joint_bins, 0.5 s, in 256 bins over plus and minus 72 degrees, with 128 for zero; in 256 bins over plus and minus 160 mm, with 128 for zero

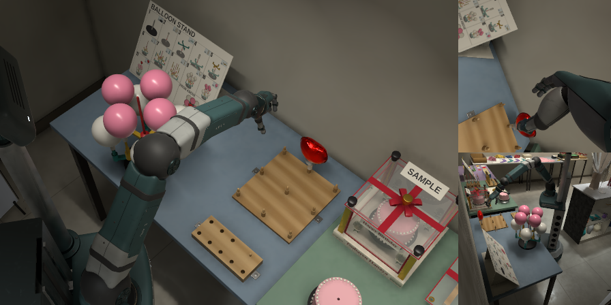R joints -44 34 85 17 -21, 553 472 302, 25 -6 -97, 49 87 8, 70, tips 15 5 125, 21 89 126, 4 90 125. Torso joints 637. Base. Camera 243 -533 1597, 11 57 -82, 98 -18 1

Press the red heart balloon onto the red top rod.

141 160 84 149 150 186 128 128 128 128 128 128 128 128 128 128 128 128 128
